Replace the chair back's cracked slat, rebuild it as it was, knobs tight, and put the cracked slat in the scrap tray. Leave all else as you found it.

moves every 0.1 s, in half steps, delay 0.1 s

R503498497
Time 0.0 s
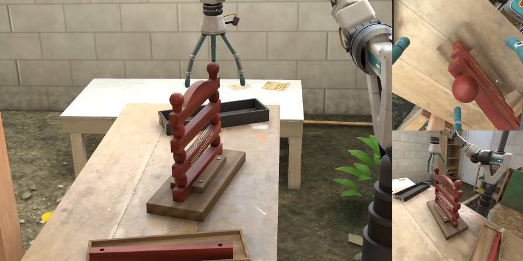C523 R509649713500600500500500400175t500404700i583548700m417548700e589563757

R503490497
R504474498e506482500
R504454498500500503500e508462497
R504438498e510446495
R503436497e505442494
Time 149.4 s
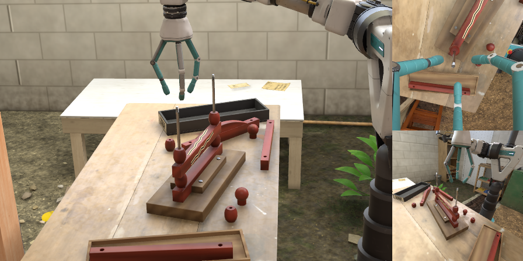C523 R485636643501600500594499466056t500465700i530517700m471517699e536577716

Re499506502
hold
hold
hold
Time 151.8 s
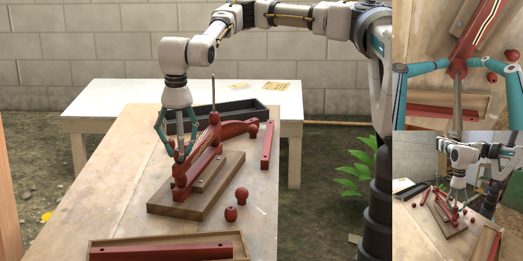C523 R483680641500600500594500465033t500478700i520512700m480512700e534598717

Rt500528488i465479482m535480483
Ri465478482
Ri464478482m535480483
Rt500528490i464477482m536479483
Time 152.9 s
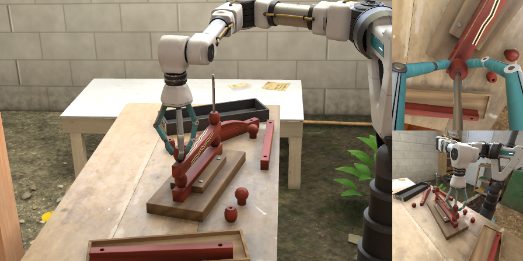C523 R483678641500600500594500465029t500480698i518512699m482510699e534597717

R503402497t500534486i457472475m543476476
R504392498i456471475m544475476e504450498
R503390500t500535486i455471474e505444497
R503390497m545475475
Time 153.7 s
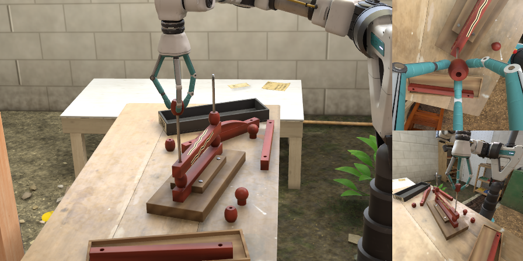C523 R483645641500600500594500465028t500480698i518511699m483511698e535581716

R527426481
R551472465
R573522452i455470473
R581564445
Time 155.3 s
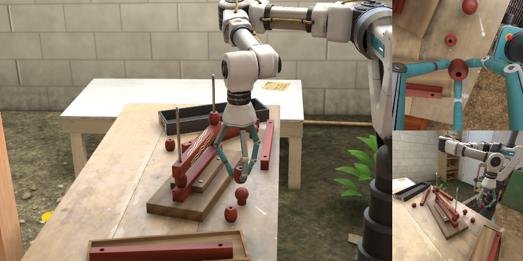C523 R524686613500600500594500465028t500480698i519511699m483511698e527598704

R559604461
R549598468
R535588477
R519572487
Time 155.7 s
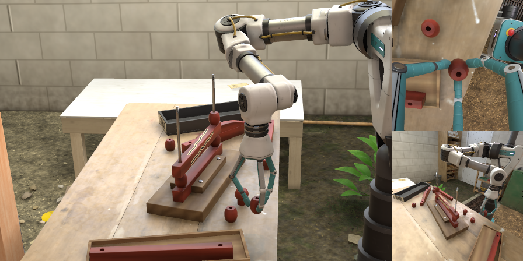C523 R534705607501600501594500465028t500480698i519511699m483511698e525611696

R511558493
R505544497
R504532498t500526490i464476481m534480483
R501518498t500509498i487492496m512493496
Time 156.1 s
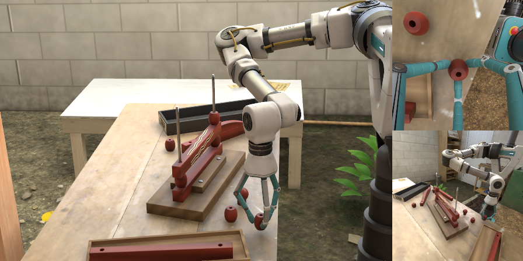C523 R535715605500600500594500465028t500480698i519511699m483511698e525619693

R501506498t500499500i501500500m500501500
Rt500499500i501501500m499501500
Rt500499500i501501500m499501500
Rt500498500i501501500m499501500
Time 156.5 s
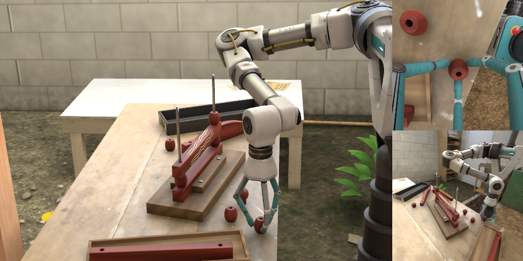C523 R535717605500600500594500465034t500477698i521513699m481512699e525620693

Rt500494500i505502500m495503500
Rt500493501i505502500m494503501
hold
hold
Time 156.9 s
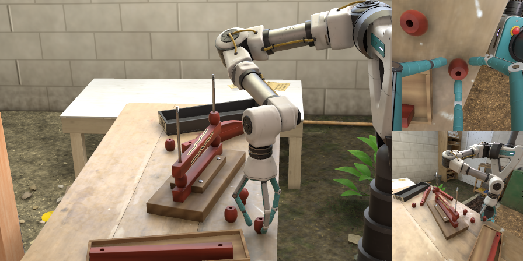C523 R535717605500600500594500465045t500471699i525515700m476515699e525620693

Rm499500500
hold
Rm499500500
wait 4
R501500498
hold
hold
hold
R501476498t500497500i503501500m497501500
R500452500t500496500i504502500m496502500
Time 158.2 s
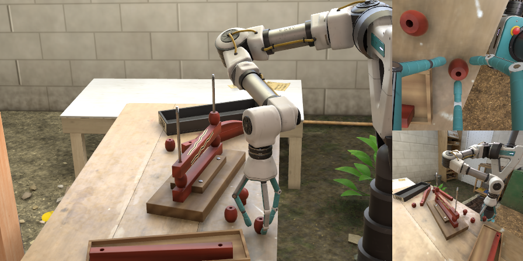C523 R535717605500600500594500465048t500470699i526515700m474515700e525620693

R497420510
R495402525
R488398551e512424563
R483406572
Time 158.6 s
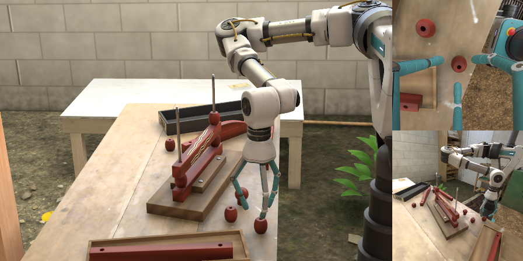C523 R534703608500600500594500465056t500466699i530517700m470517700e525613696

R479416590
R477422598
R475424600
R475426600
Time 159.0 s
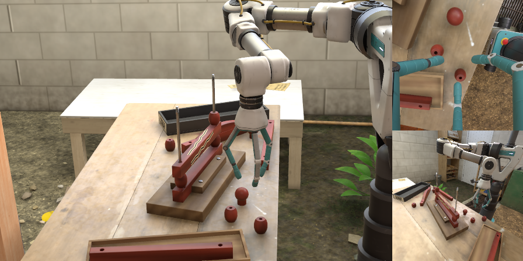C523 R531690622500600500594500465056t500466699i530517700m470517700e531601712

R477426598
R477426598e575458588
R477426598e579460583
R474424599e583462579
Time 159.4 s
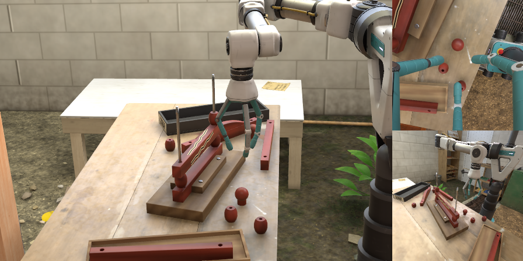C523 R526677640500600500594500465056t500466699i530517700m470517700e543593730

R475426600
R475424600
R477426598
R474426599
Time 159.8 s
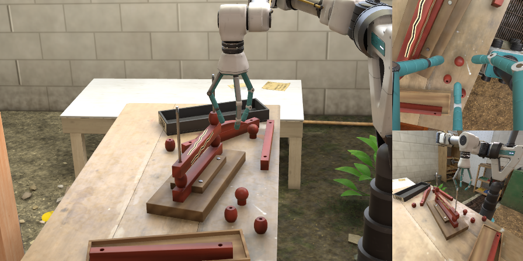C523 R521664658500600499594500465056t500466699i530517700m470517700e558587742

R474426599
R475424600
R477424598
R477426598
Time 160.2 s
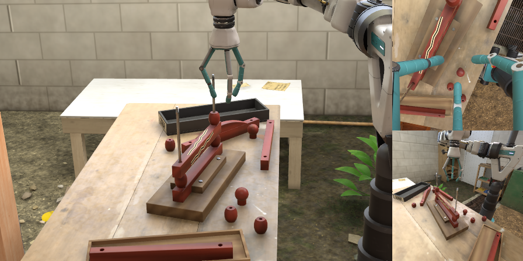C523 R516651677500600499594500465056t500466699i530517700m470517700e570586750

R475430600502500501500e550494522
R475438603
R474456601
R476478593
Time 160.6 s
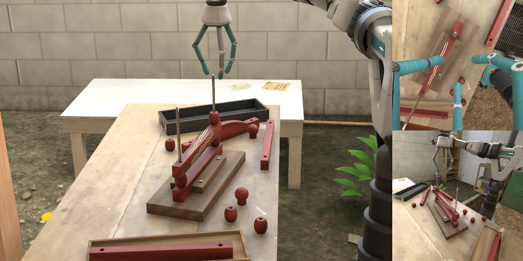C523 R511638697500600499594500465056t500466699i530517700m470517700e579585754

R484504565
R493522536
R500522513
R502512501
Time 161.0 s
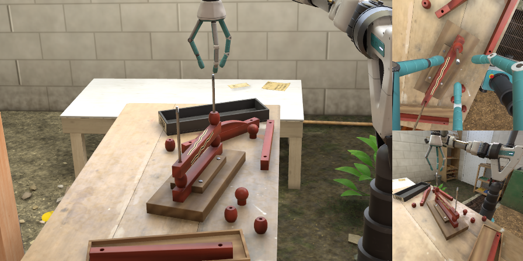C523 R508639709500600499594500465056t500466699i530517700m470517700e583587756

hold
hold
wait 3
R502496494
hold
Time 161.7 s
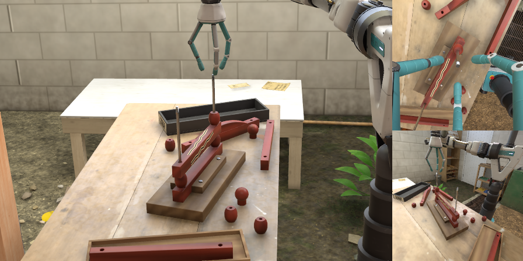C523 R508640709500600500594500465056t500466699i530517700m470517700e584588757

hold
hold
hold
R501522498
R501548498
